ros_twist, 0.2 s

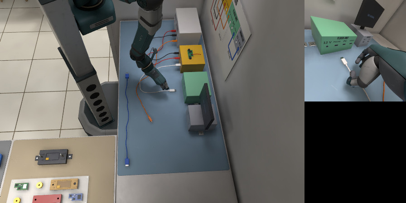R 233 -366 48, 29 -5 -96, 4 -100 7, 15, tips 17 25 107, 17 68 108, 6 44 74. Base. Camera -171 -873 1076, 26 39 -88, 85 -53 1

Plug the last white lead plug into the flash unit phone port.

twist: {linear: {x: 0.055, y: -0.013, z: -0.055}, angular: {x: 0.13, y: -1.17, z: -1.04}}
gripper: {position: 0.015}
thumb: {thumb_x: 0.000, thumb_y: 0.000, thumb_z: 0.000}
index: {index_x: 0.000, index_y: 0.000, index_z: 0.000}
middle: {middle_x: 0.000, middle_y: 0.000, middle_z: 0.000}
cmd_vel: {linear: {x: 0.000, y: 0.000}, angular: {z: 0.00}}
